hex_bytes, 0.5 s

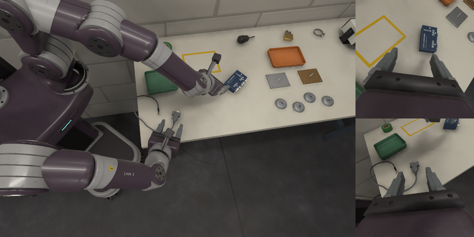R -10 652 223, 23 52 82, 96 -1 -27, 56. L 168 648 413, 50 70 51, 71 0 -70, 86. Camera 709, 2 93 36, 100 -2 0

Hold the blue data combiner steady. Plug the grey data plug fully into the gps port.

80A7F79C282B8098096778859F39398377FC7CD164
